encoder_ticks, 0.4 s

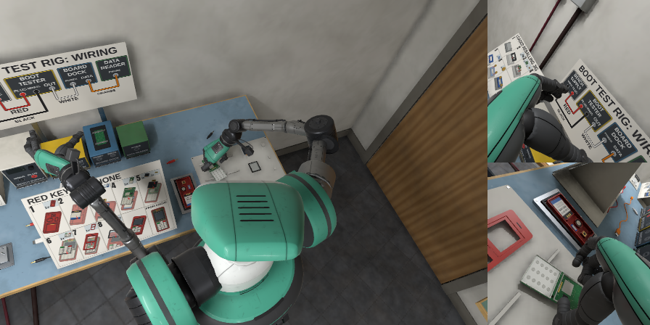R joints 77 56 -108 85 127 -46 -88, 440 -219 31, 4 -1 -100, -3 100 -1, 31, tips 16 15 107, 16 78 108, 6 43 74, -10 40 66, -22 39 60. L joints 27 -8 5 133 -11 -77 73, 541 239 460, 86 -44 -27, -47 -88 -4, 96, tips 15 12 123, 21 -106 124, 4 -106 125, -13 -107 122, -28 -104 102. Torso joints 340. Base. Camera -147 215 1326, 36 -36 -86, -56 -82 11
2924,2683,819,3018,3487,1529,1051,31,16,15,107,16,78,108,6,43,74,-10,40,66,-22,39,60,2351,1952,2109,3564,1923,1176,2882,96,15,12,123,21,-106,124,4,-106,125,-13,-107,122,-28,-104,102,340,0,0,2048

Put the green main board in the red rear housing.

2913,2667,822,2987,3500,1514,1054,31,16,15,107,16,78,108,6,44,74,-10,40,65,-21,39,59,2351,1952,2109,3563,1923,1177,2882,96,15,12,123,21,-106,124,4,-106,125,-13,-107,122,-28,-104,102,340,0,0,2048
